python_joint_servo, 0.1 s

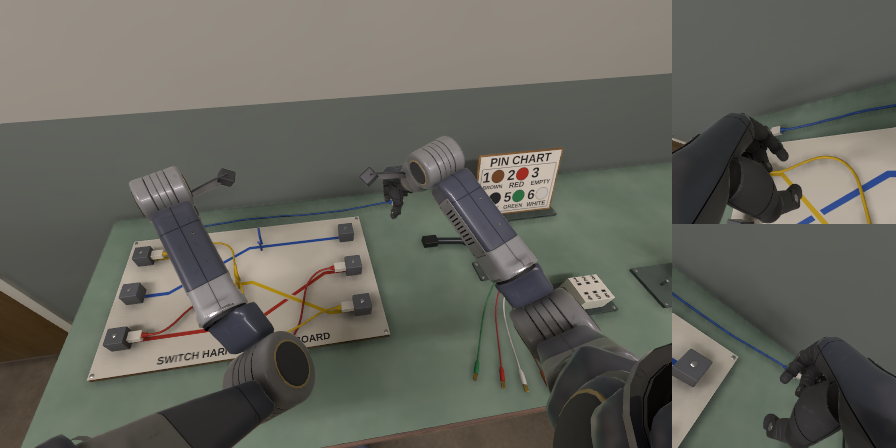R joints 37 49 -55 85 27 -79 23, 601 -217 117, 0 0 -100, 100 0 0, 24, tips 15 20 124, 15 74 126, 6 43 74, -10 40 66, -21 39 60. L joints -40 50 58 87 -45 -75 2, 589 226 115, 0 -1 -100, -88 -47 0, 17, tips 15 -26 123, 16 -71 124, 6 -44 73, -10 -40 66, -21 -39 59. Torso joints 582. Base. Head -9 49. Camera 111 -13 641, 65 -10 -75, -15 -99 0
right.servo_j([0.650, 0.857, -0.952, 1.492, 0.475, -1.374, 0.394])
right.gripper.move(0.024)
right.move_thumb(0.015, 0.020, 0.124)
right.move_index(0.015, 0.074, 0.126)
right.move_middle(0.006, 0.043, 0.074)
right.move_ring(-0.010, 0.040, 0.066)
right.move_little(-0.021, 0.039, 0.060)
left.servo_j([-0.693, 0.866, 1.016, 1.519, -0.782, -1.303, 0.032])
left.gripper.move(0.017)
left.move_thumb(0.015, -0.026, 0.123)
left.move_index(0.016, -0.071, 0.124)
left.move_middle(0.006, -0.044, 0.073)
left.move_ring(-0.010, -0.040, 0.066)
left.move_little(-0.021, -0.039, 0.059)
torso.move(0.582)
base.move(0.000, 0.000, 0.000)
head.move(-0.151, 0.850)

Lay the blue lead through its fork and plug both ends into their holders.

right.servo_j([0.613, 0.909, -0.919, 1.362, 0.507, -1.309, 0.347])
right.move_thumb(0.016, 0.019, 0.124)
left.servo_j([-0.543, 0.909, 0.993, 1.413, -0.652, -1.266, -0.181])
left.gripper.move(0.016)
left.move_thumb(0.015, -0.023, 0.124)
left.move_index(0.015, -0.070, 0.125)
left.move_middle(0.006, -0.044, 0.075)
left.move_ring(-0.010, -0.040, 0.065)
head.move(-0.154, 0.849)
